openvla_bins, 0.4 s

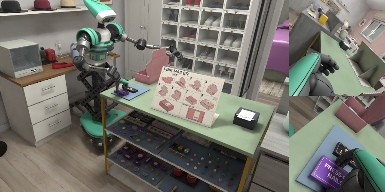R -177 -34 1695, -4 90 44, 63 -32 71, 51, tips 15 14 124, 24 81 125, 6 80 125, -10 40 60, -21 40 54. L 284 -363 2042, -46 56 -69, -88 -21 42, 60, tips 15 -9 125, 21 -84 125, 4 -84 125, -12 -85 122, -27 -87 109. Base. Camera 1594, 3 -90 -44

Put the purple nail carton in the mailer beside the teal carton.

136 81 125 128 130 129 97 128 128 128 128 128 128 128 128 128 128 129 127 128 129 126 128 128 128 128 128 128 159 128 128 128 128 128 128 128 128 128 128 128 128 128 128 128 128 128 128
